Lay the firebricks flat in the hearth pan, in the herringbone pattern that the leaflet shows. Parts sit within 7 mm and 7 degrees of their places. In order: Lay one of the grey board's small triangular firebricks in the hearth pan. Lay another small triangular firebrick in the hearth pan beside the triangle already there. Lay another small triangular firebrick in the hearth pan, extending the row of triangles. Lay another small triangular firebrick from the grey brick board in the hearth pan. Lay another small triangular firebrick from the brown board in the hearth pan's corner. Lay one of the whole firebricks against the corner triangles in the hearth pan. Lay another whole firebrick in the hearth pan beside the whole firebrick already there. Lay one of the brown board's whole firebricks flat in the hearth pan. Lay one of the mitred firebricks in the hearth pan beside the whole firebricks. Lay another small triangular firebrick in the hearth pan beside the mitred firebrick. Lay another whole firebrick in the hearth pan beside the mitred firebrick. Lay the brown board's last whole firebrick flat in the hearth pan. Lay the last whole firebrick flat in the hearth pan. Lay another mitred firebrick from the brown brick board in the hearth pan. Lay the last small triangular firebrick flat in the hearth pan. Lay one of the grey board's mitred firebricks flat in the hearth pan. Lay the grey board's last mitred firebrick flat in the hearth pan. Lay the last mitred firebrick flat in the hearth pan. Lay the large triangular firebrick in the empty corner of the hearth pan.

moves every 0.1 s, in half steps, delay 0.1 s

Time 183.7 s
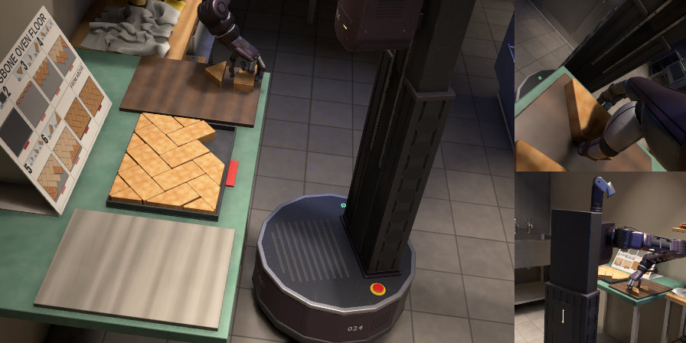C541 R514761648499599489600500491051t513507605i520570605m506571605r492534555l482533550e508688707

R500500498t500506500i499498500m500500499r500500499l500500499
Rt501514499i499495500m500496499r500500497l501500498
R500498498t501517499i499492500m500493499
R502484498l501500498
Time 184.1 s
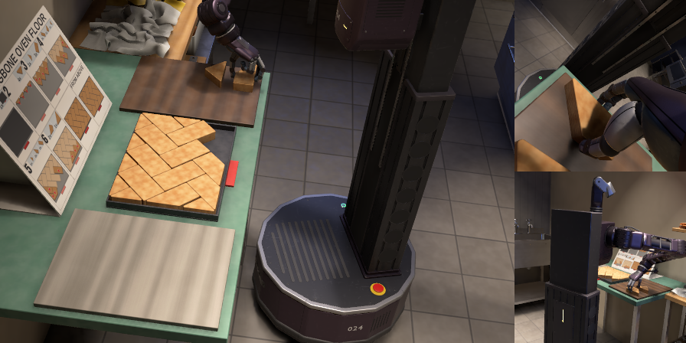C541 R514761648499599489600500491050t513509605i520571605m506571605r492534553l482533548e508688707

R502468498502502500500t501518498i499488499m499490499r500500498l500500498e498476502
R501448494506502501500r500500498l500500498e491454493
R498438488510506499500r500500498l500500498e488448488
R490452471514516498500e482460474
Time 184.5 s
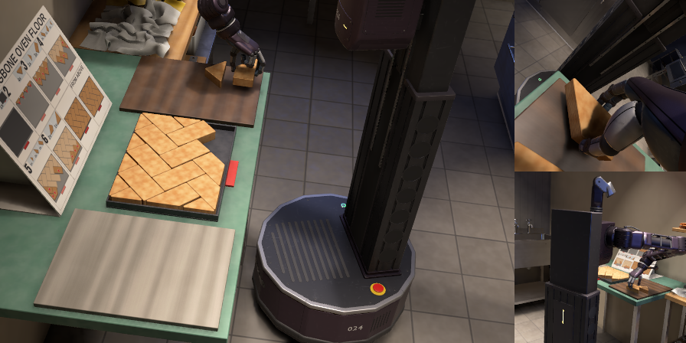C541 R513753647499600493599500489050t513509605i519571605m505571605r492534551l482533546e507681706

R481474452512530496500i500489499r500500498l500501498
R469492430508546499500
R463496414502558500500
R462498407500566500500r500501499l500501499
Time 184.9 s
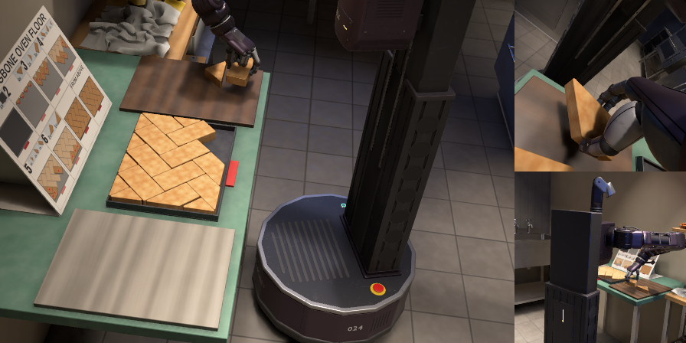C541 R508750636499600499593500464050t513508605i520570605m505571605r492534549l482534544e504680699

R464498406498568502500
R466498408496570503500
R471498411497568505500r499501499
R473498415496570503500
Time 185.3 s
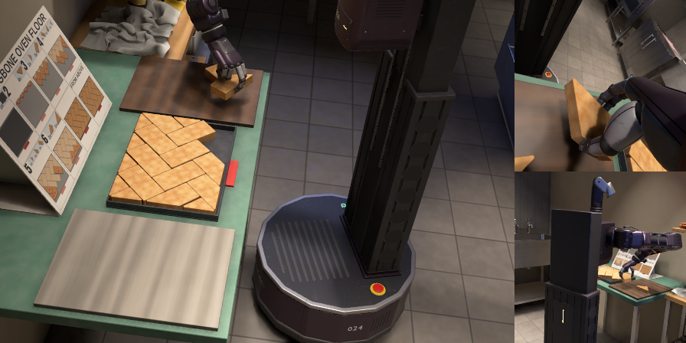C541 R502750619498600499569500428050t513508605i520570605m505571605r492535548l482535543e501681693

R478498416497568505500e486474460
R480498420497568505500e484458446
R484498421497568505500e485432427
R488496433497560505500e489420415
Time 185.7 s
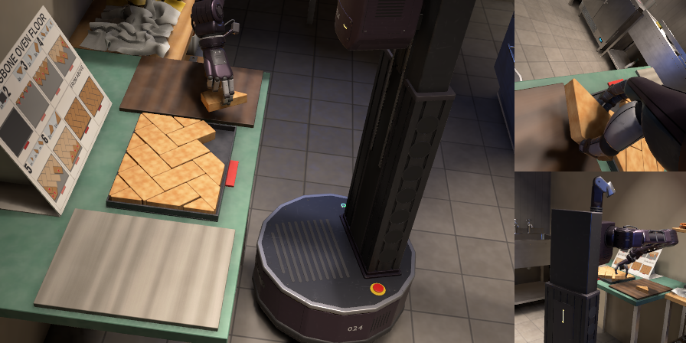C541 R498750604496600499532501405050t513508605i520570605m505571605r491535547l482535543e498674683

R494498446499550504500e495436424
R497494454498542502500e497474450
R501498451500548502500e495538479
R497498442501558504500e493574491
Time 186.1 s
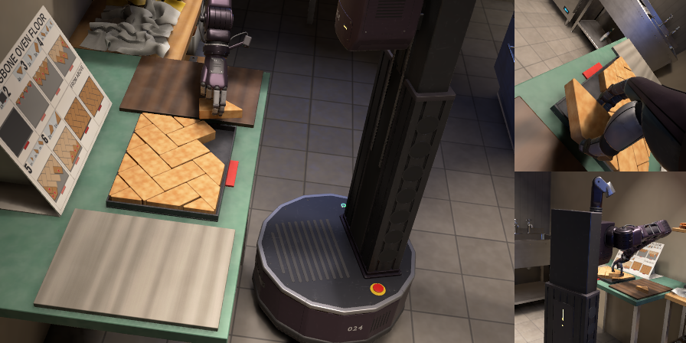C541 R497750593494600501497501400050t513508605i520570605m505571605r491535547l482535543e497668672

R497496438499568504500t500519497m500491498r500501499l500500499
R499494436499570504500
R505498439499570504500e502558435
R507498440501570506500e505538422
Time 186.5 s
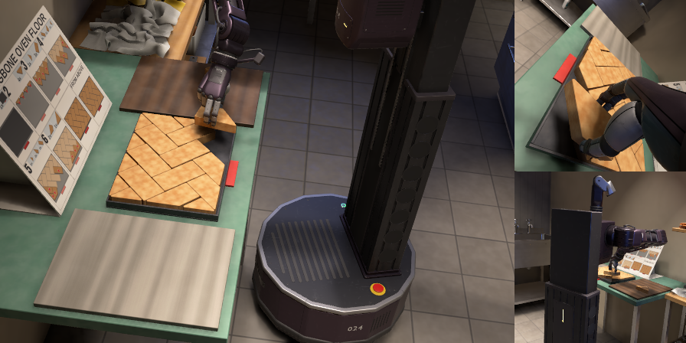C541 R496750583493600504460501409050t512508605i520570605m505570605r491536547l482535542e497682665

R512504446501566504500e510534416
R513508452503560504500e514522415
R513514464502548502500e515514425
R511516476502534502500
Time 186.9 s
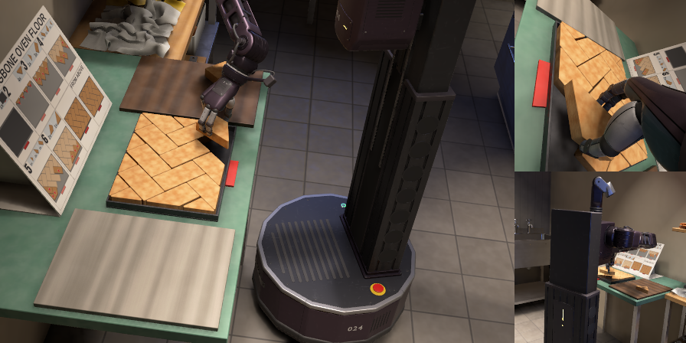C541 R498751574493600507428500431050t512508605i520570605m505570605r491536547l482535542e499686650

R508512489500518502500
hold
hold
hold
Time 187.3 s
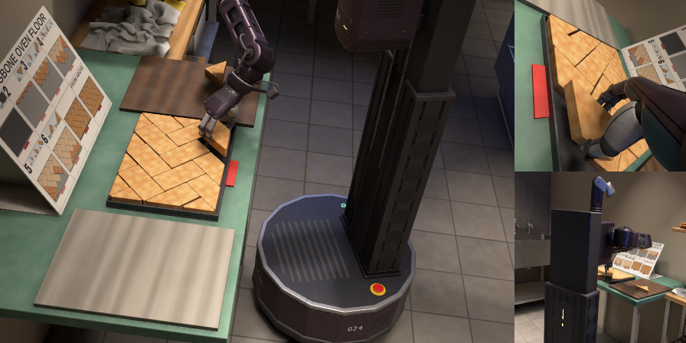C541 R499753573493599508423500437050t512508605i520570605m505570605r491536547l482535542e500688647

hold
R502508498500500498500
R503516495497500496500
R503522495
R504522497
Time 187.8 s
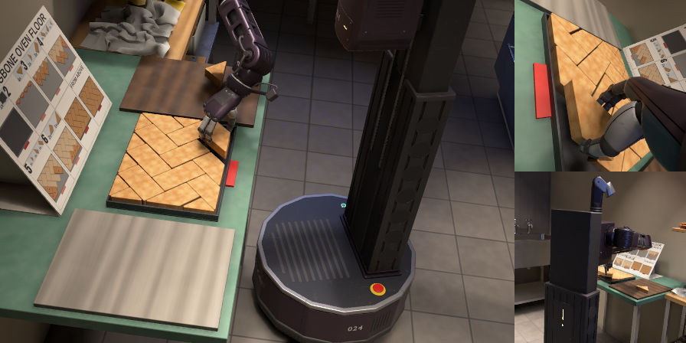C541 R499756572495600507423501437050t512508605i520570605m505570605r491536547l482535542e501690647

R502518500
R502512500t502519497
R504508499495500507500
R504508499488500514500
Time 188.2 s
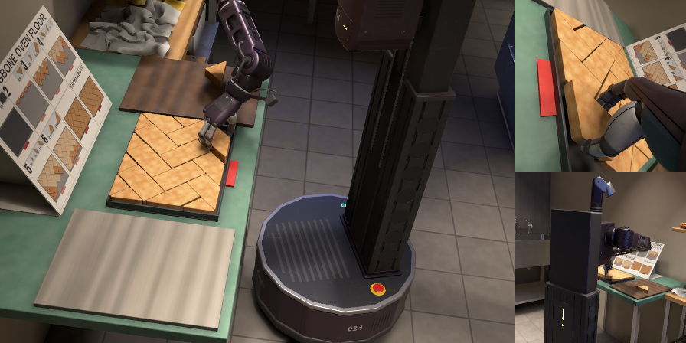C541 R499759572494600506423499437050t512508604i520570605m505570605r491536547l482535542e501692647

R504510501483500521500
R505510503481500523500t501514499i499492500m500494499
R504508501487500518500t500505500i500497500m500498500
Rt500499500i500501500m500501500
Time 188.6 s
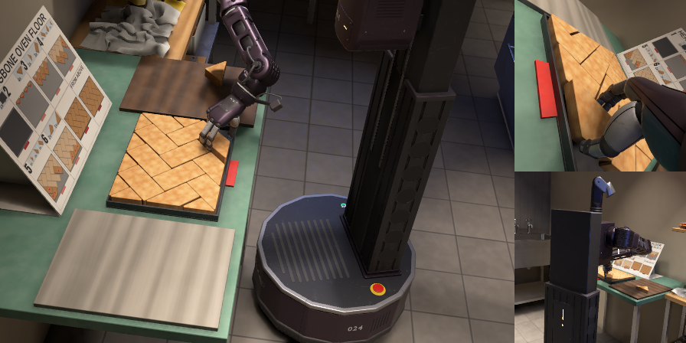C541 R499761572481598495424483438051t512507604i520570605m505570605r491536547l482535542e502697649

Rt500497500i500504500m500503500
R502498500t500496500i500506500m500505500
Rt500495500m500505500r500499504l501498502
Rt500497500r500499503l500499504
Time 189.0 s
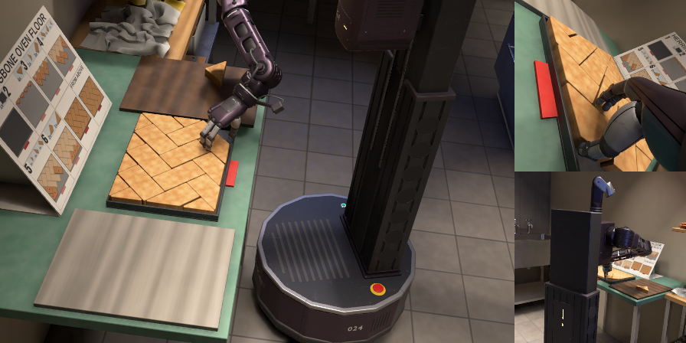C541 R499761572480598495424481438060t512503605i520576606m506575605r491536547l482534543e502698649

Rt500499500r500498506l500499503
Rr500500503l500499505
Rr500501503
Rt501500500r500500502
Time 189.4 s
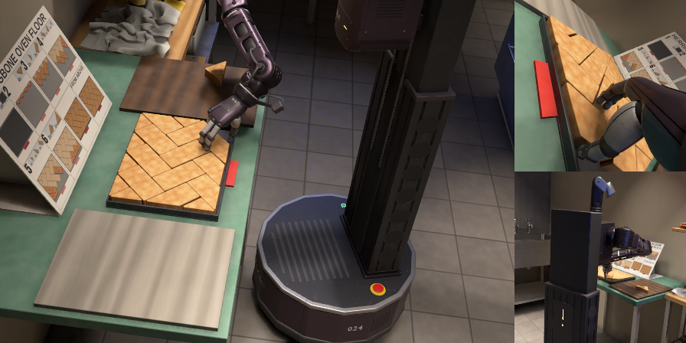C541 R499761572480598495424481438061t512502605i520576605m506576605r491535553l482532548e502698649

hold
Rl501500501
Rr500500501
R502490498
R502476498500498498500r500499501e494478501
R494460501503496492500e487458510
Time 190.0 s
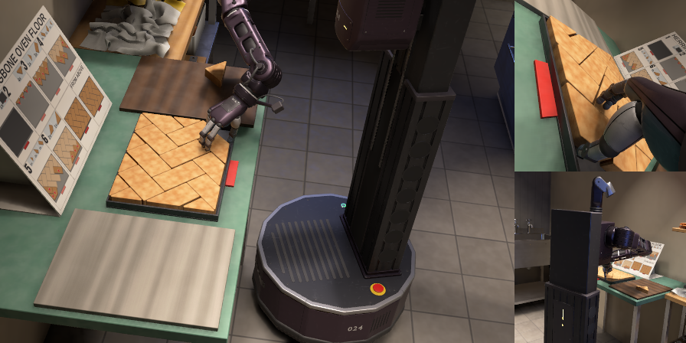C541 R499759572481598495424482438061t513502605i520576605m506576605r492534555l482532550e502696649

R483446507506492483500
R464450515509482476500t500489499i500511499m500511500
R442468529508470475500i500511500
R430488543507460479500
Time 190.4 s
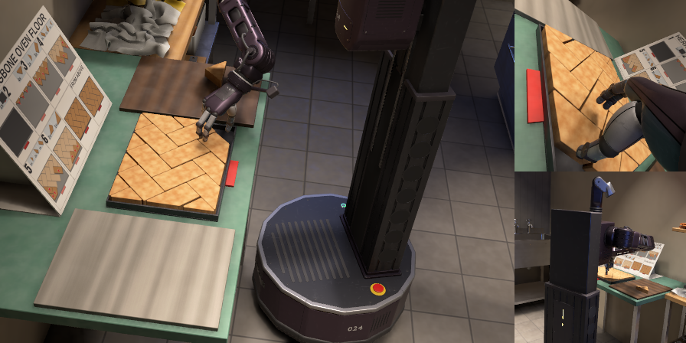C541 R495751574492600498428492431073t513497604i520583605m506582606r492534555l482532550e498686655

R430496557504456487500m500503500
R438498572503452493500e494452570
R451498582502452498500
R467496594500450500500
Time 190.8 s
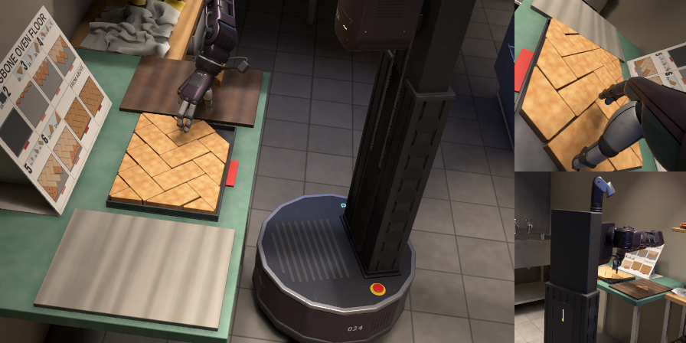C541 R483751585500600500450500413081t513492604i520587605m506588605r492534555l482532550e497678669

R483498604500450500500
R499498613500450500500
R512500624500452500500e526524621
R530500635500450500500e541548643
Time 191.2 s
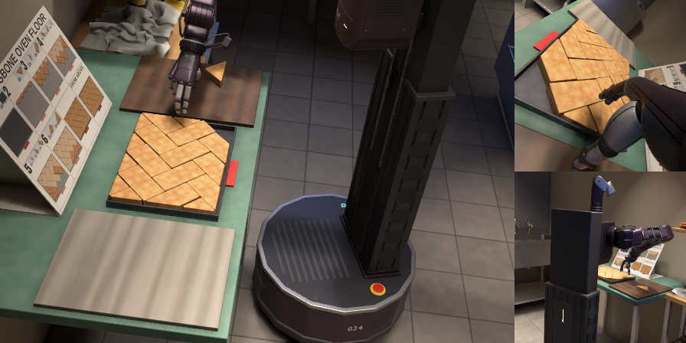C541 R479750608500600500483500402081t513492604i520587605m506588605r492534555l482532550e499673686

R546500649502450500500e558550649
R559498653502450500500e571532637
R569500652502452498500e579524624
R566502630502460498500e576512602
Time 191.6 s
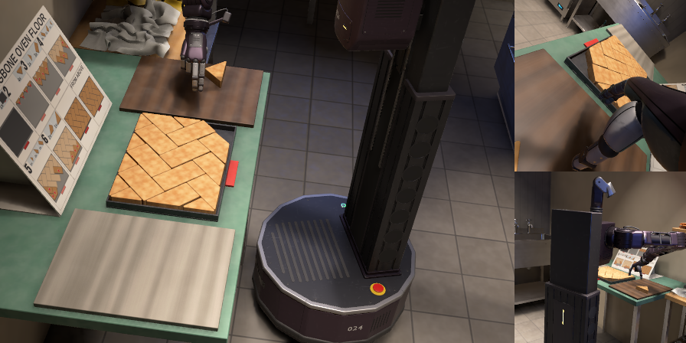C541 R487750636499600499513500401081t513492604i520587605m506588605r492534555l482532550e511680712

R555504597502470498500
R535502556502482498500
R518500524
hold
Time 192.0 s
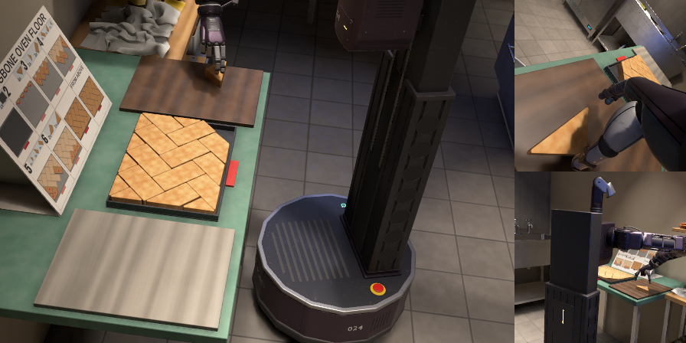C541 R494751649500600499526499403081t513492604i520587605m506588605r492534555l482532550e519681722

hold
hold
R502528502
R502552502502500500500
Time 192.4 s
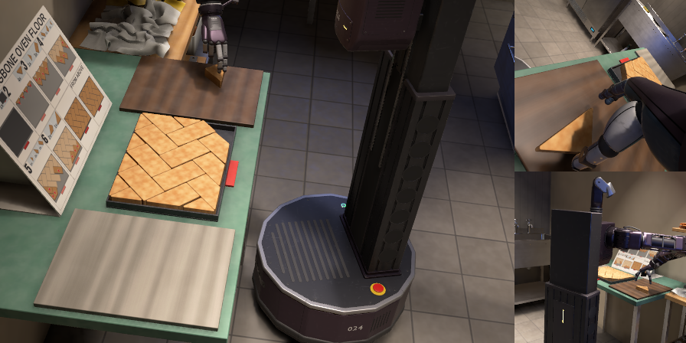C541 R495751650500600500527500404081t513492604i520587605m506588605r492534555l482532550e519682722

R502558502
R502542500t500508501i500495501m500494500
R502522500t500515501i500487500m500488500
R502510500500500502500m500488500
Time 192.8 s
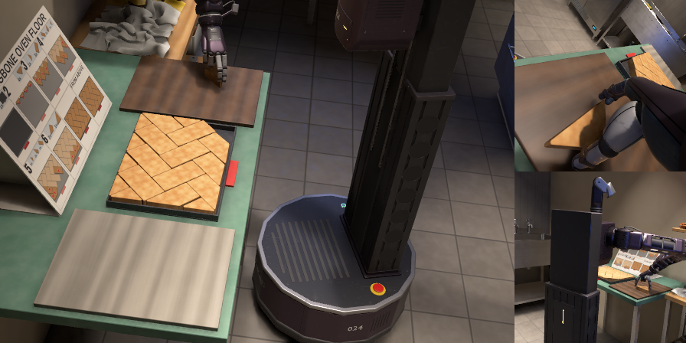C541 R495760650501600500527500404076t513496604i520584606m505585605r492534555l482532550e518686720

Rt499500500i499490500m500489500
Rt500505501i499502501m500499500
Rt500511501i498500501m501498500r500500498l500500498
R502498498t501517501i498498501m501496500
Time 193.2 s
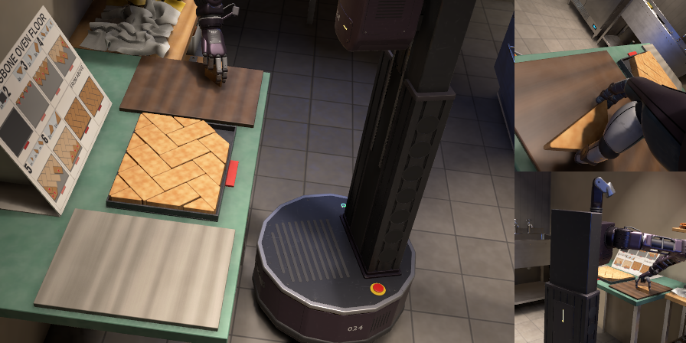C541 R495761650500600500527500404069t512498604i521579606m504580605r492534555l482532550e518686720

R502484498r500500497l501500498
R501468496t501515500i499494500m501493500l501501498
R499448494500502500500r500500498e503472506
R500438488500504500500r500500498l500500498
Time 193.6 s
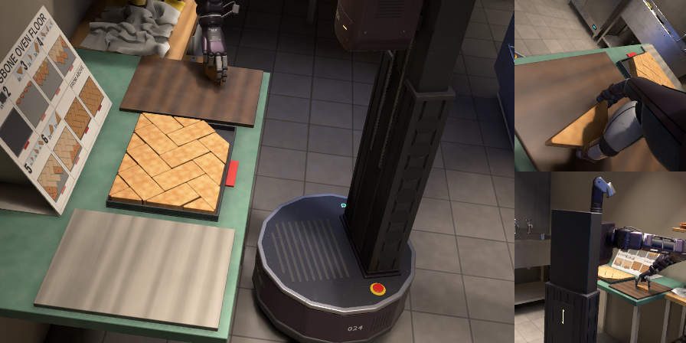C541 R495758650500600500527500404065t513502605i521579606m504581605r492534552l483533547e518684721

R497452468500514500500t500513500r500500498l500500498
R492474445500526500500
R486494417502542500500r500500498l500500498
R483498395502552500500
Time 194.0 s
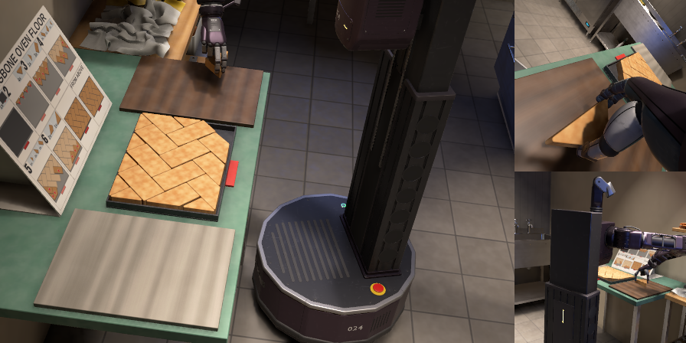C541 R494750643500600501516501401065t513503605i522579605m504581605r492534550l482533545e515680718

R483500383500558500500
R484498379498558502500r500501499l500501499
R484498379498560502500
R482498377498562502500
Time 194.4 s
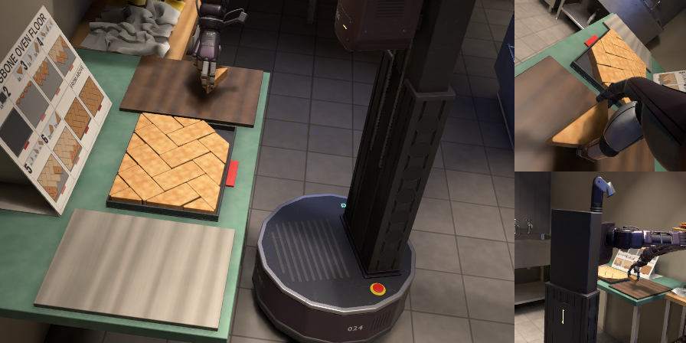C541 R490750623501600502480502402064t513503605i522579605m504581605r492534548l482533544e505679702

R480498376498562502500
R480498376498562502500r500501499l500501500
R482498377498562502500
R482498377498562502500
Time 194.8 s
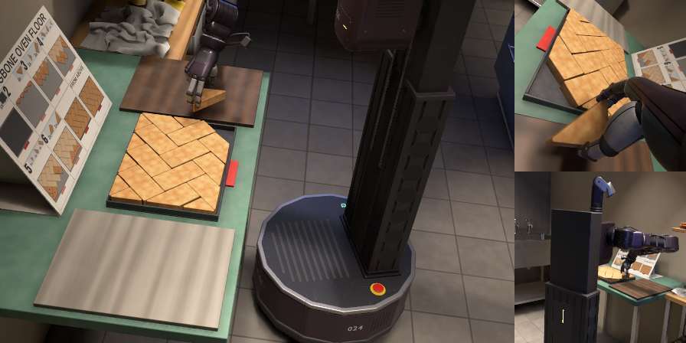C541 R487750597501600501440501420064t512503605i522579605m504581605r492535548l482535543e499689681

R482498379501560504500e495530357
R482498379500560502500e506522349
R483500385500558502500e519516354
R485502397500552502500e531526366
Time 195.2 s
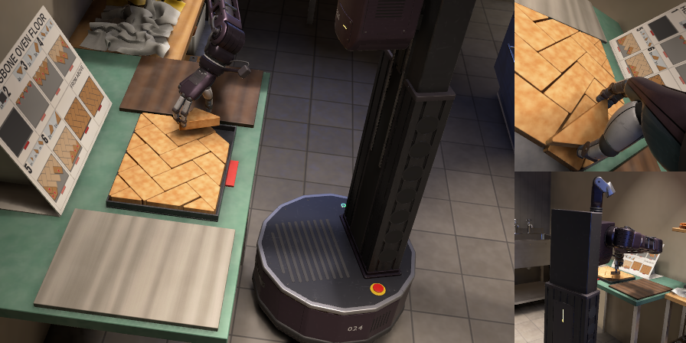C541 R483750578501600501417501444064t512503605i522579605m504581605r492535547l482535543e500693654

R491502423500540502500
R495504450500526502500
R498502476500514502500
hold
